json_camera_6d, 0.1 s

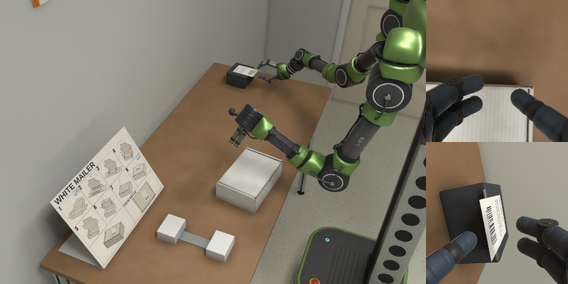R 249 -364 2315, -94 -5 35, -14 -86 -49, 38, tips 0 -28 145, 12 27 146, -12 27 147. L 100 -16 1730, -27 49 83, 55 -63 55, 26, tips 0 22 145, 12 -21 146, -12 -21 147. Base. Camera 2063, 0 -77 -63
{"right": {"position": [0.249, -0.364, 2.315], "rotation": [-0.325, 0.506, -0.799, -0.138, -0.861, -0.490], "gripper": 0.038, "thumb": [0.000, -0.028, 0.145], "index": [0.012, 0.027, 0.146], "middle": [-0.012, 0.027, 0.147]}, "left": {"position": [0.100, -0.016, 1.730], "rotation": [-0.792, -0.602, 0.096, 0.547, -0.632, 0.549], "gripper": 0.026, "thumb": [0.000, 0.022, 0.145], "index": [0.012, -0.021, 0.146], "middle": [-0.012, -0.021, 0.147]}, "base": [0.000, 0.000, 0.000]}

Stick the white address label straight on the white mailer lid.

{"right": {"position": [0.228, -0.360, 2.332], "rotation": [-0.286, 0.602, -0.745, -0.065, -0.788, -0.612], "gripper": 0.030, "thumb": [0.000, -0.025, 0.145], "index": [0.012, 0.022, 0.146], "middle": [-0.012, 0.022, 0.147]}, "left": {"position": [0.099, -0.016, 1.730], "rotation": [-0.792, -0.603, 0.095, 0.547, -0.633, 0.548], "gripper": 0.027, "thumb": [0.000, 0.023, 0.145], "index": [0.012, -0.021, 0.146], "middle": [-0.012, -0.021, 0.147]}, "base": [0.000, 0.000, 0.000]}
